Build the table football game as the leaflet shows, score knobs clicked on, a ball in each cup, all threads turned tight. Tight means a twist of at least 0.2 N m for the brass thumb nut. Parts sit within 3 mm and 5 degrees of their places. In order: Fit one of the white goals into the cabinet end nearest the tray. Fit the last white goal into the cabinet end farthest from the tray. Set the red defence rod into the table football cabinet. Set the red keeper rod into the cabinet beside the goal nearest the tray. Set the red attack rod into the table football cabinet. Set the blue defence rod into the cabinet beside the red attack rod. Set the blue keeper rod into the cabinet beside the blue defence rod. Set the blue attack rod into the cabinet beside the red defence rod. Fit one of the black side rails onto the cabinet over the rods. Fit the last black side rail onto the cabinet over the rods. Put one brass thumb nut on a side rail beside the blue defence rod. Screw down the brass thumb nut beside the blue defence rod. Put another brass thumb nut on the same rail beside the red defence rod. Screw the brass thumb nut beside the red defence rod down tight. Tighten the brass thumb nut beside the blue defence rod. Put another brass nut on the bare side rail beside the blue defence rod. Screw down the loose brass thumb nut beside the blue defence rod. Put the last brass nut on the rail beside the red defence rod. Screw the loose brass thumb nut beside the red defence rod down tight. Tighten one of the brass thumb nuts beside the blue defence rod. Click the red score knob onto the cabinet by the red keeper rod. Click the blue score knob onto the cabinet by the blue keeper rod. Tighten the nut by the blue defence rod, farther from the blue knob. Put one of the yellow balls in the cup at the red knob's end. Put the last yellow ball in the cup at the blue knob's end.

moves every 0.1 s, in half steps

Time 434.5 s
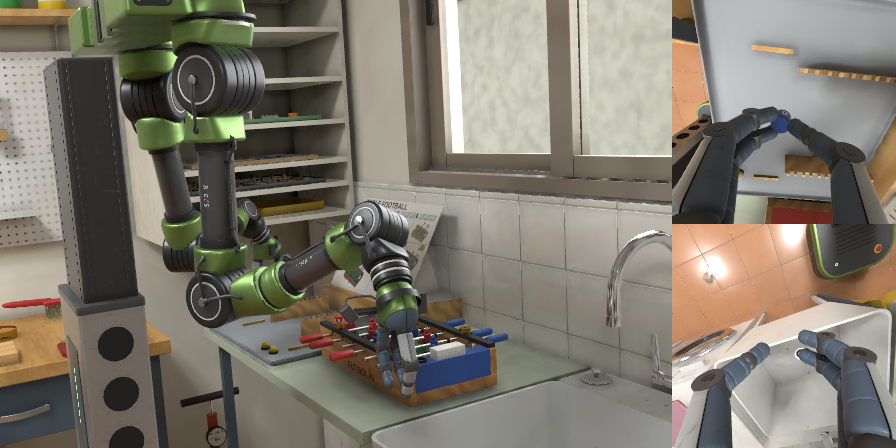C507 R520597521500600500476500597031t500476645i512524646m488524646e446572579 L446614784499600500588501548009t500512643i512485646m488487646e407569695

L586484395498528501500
L586490395500528500500t500476487i500526487m500525487
L586492395499528498500
L585492393499528498500
L585492393497528500500
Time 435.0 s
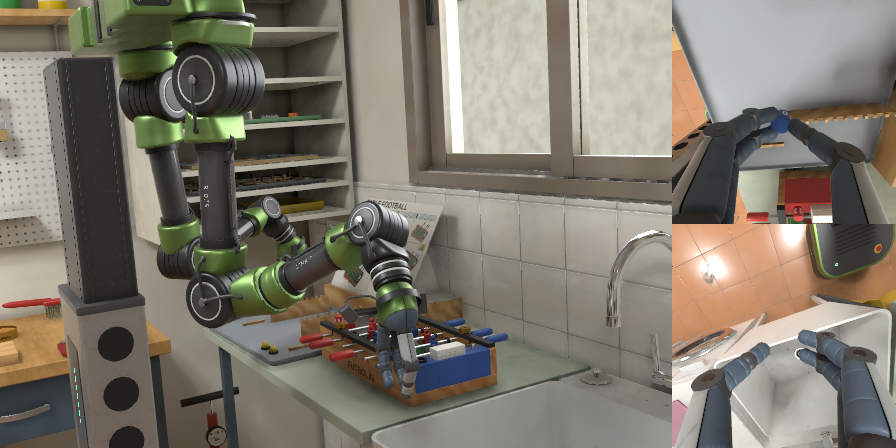C507 R520597521500600500476500597031t500476645i512524646m488524646e446572579 L465612761498600500596502529009t500512643i512485646m488487646e407571683

L585494393498528501500
L585494396498526501500
L586494395499526498500
L586492395499528498500
L585492393499528498500
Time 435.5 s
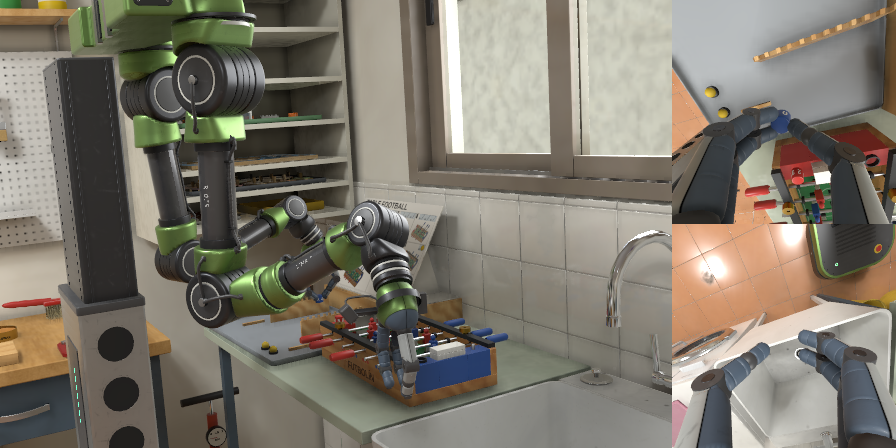C507 R520597521500600500476500597031t500476645i512524646m488524646e446572579 L484611739497600500600503509009t500512643i512485646m488487646e407572678

L584492395497528500500
L584492395497528500500
L585492396498528501500
L586494395500528500500
L586494395500528500500
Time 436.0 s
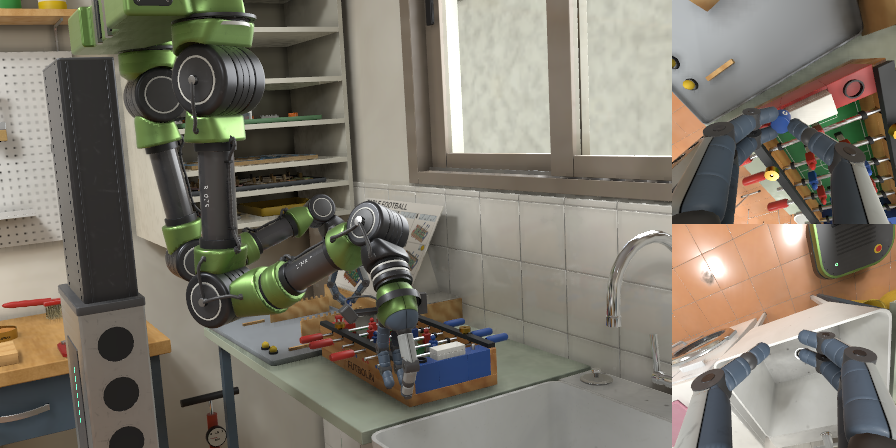C507 R520597521500600500476500597031t500476645i512524646m488524646e446572579 L503610716496600501599504488009t500512643i512485646m488487646e412571679

L586492395499528498500
L584492395497528500500
L585492393497526500500
L585492393498526501500
L586492395500528500500
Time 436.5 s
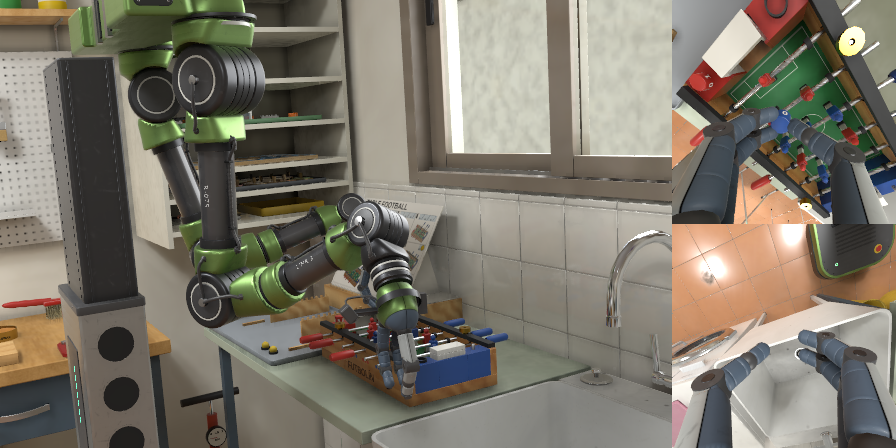C507 R520597521500600500476500597031t500476645i512524646m488524646e446572579 L522608693495600501595505468009t500512643i512485646m488487646e424569679

L585492396500528500500
L585492396499528498500t500476488i500527486
L584492395499528498500
L584494395499528498500
L584494395500528500500
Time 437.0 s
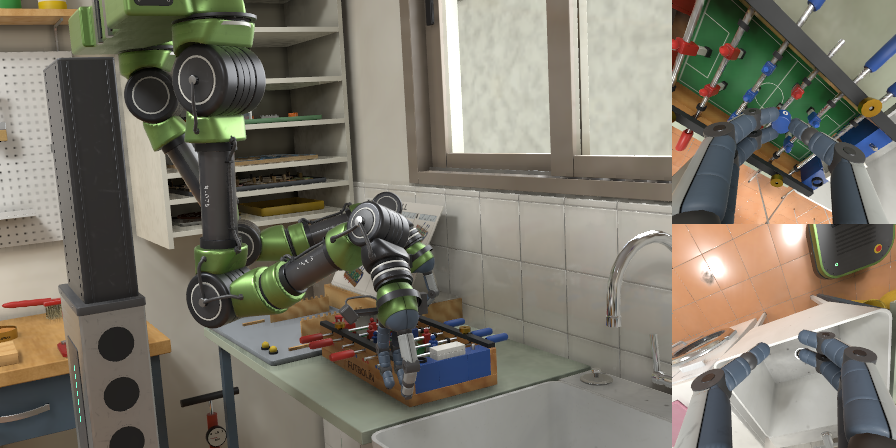C507 R520597521500600500476500597031t500476645i512524646m488524646e446572579 L541607670495600502586505448009t500513644i512486646m488487646e441563675

L585496396500528500500
L585498396500526500500
L585502396499526498500
L582508399499526498500
L574516408499524498500
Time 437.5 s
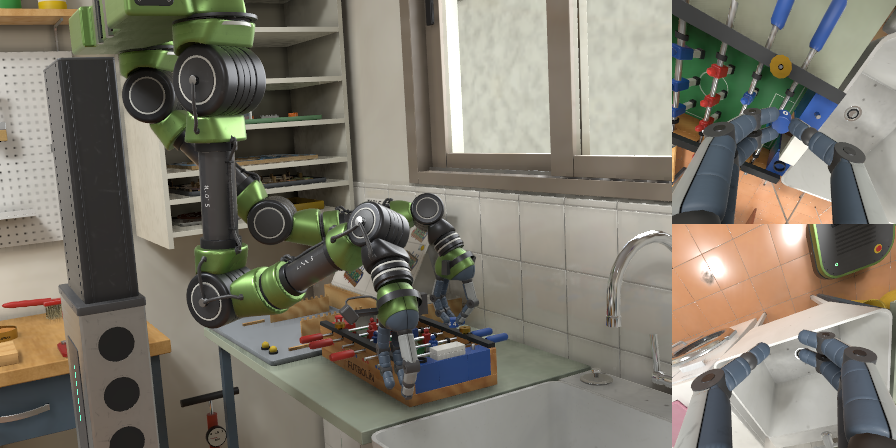C507 R520597521500600500476500597031t500476645i512524646m488524646e446572579 L560608648495600503573506432009t500513644i512486646m488487646e462550668

L561524424500522500500
L538528449
L518526474
L503520492499502498500
hold
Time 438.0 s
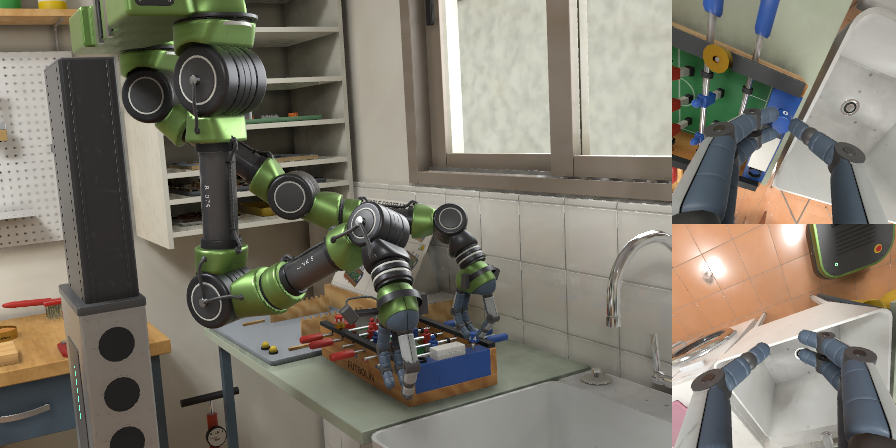C507 R520597521500600500476500597031t500476645i512524646m488524646e446572579 L567614639495600504568506427009t500513644i512486646m488487646e475537662

hold
hold
hold
hold
hold
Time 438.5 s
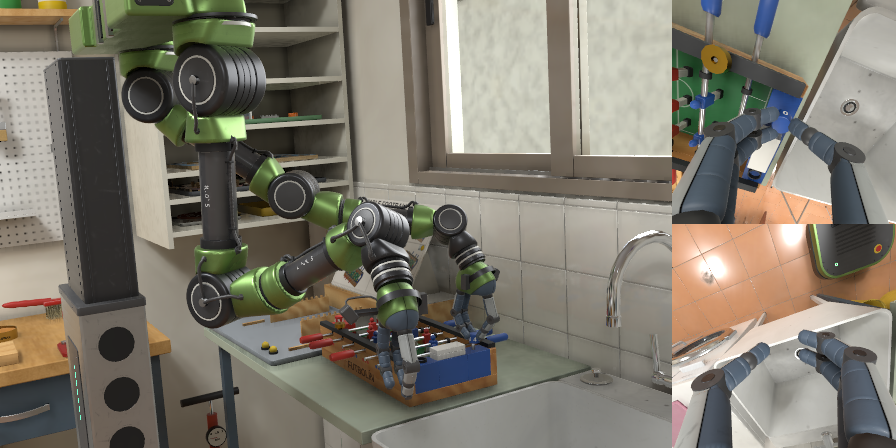C507 R520597521500600500476500597031t500476645i512524646m488524646e446572579 L568614639495600504568506427009t500513644i512486646m488487646e475536662

hold
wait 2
L494498502
L493498504
hold
hold
